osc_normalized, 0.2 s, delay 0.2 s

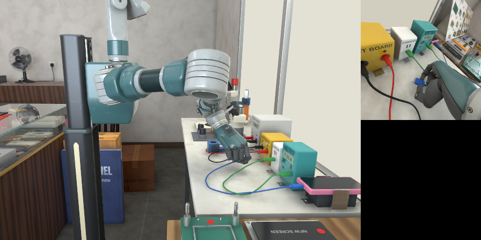R 472 -159 22, 19 10 -98, 46 -89 0, 4, tips 18 32 107, 19 60 109, 7 44 68, -10 41 60, -21 40 55. Base. Camera 233 -969 358, 5 97 -22, 100 -5 1

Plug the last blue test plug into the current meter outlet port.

[-0.037, -0.185, 0.045, 0.028, -0.104, -0.255, 1.00, 0.001, 0.022, -0.012, 0.003, -0.025, -0.018, 0.000, 0.000, -0.012, 0.000, 0.000, 0.000, -0.001, 0.004, -0.009, 0.000, 0.000, 0.000]
